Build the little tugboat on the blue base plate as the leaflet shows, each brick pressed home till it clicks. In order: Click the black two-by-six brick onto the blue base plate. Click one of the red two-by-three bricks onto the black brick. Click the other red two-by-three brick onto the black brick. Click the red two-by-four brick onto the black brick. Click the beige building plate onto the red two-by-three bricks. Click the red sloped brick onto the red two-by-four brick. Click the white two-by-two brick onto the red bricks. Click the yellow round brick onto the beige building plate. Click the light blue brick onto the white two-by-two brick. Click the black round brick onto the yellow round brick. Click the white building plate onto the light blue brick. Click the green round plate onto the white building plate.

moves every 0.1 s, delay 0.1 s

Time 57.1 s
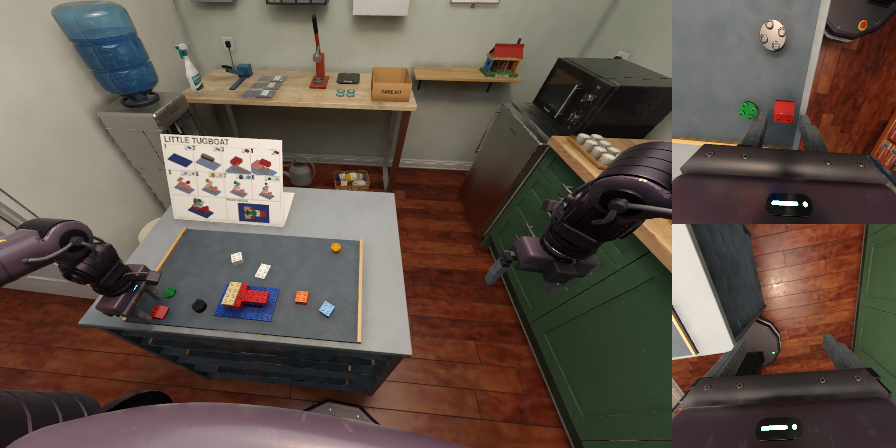C549 R601624314500600500599500484110e624525249 L383661316500600500495500400046e374560250

L502518499
L501516498
L501509499501500500460
L501504498501500500460
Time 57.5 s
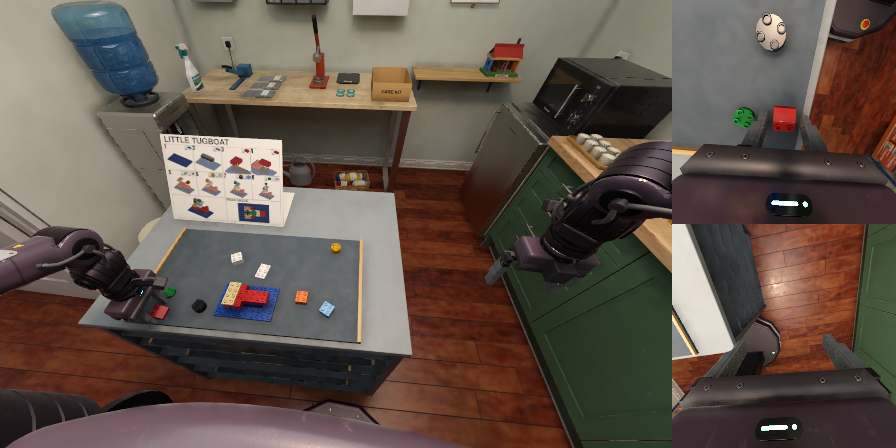C549 R601624314500600500599500484110e624525249 L383668316500600500495500400046e374560253

L501500499500500500460
hold
hold
L500499499500500500463
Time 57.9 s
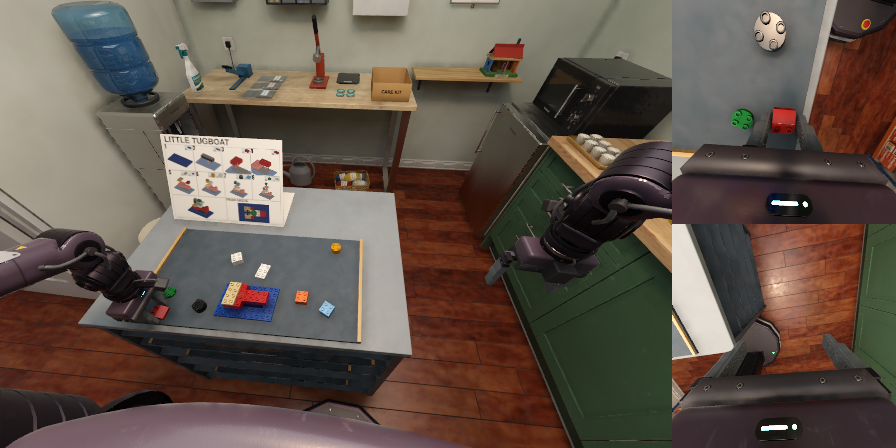C549 R601624314500600500599500484110e624525249 L383668316500600500495500400031e374560254

hold
hold
hold
L501494499
L502489499500502500500
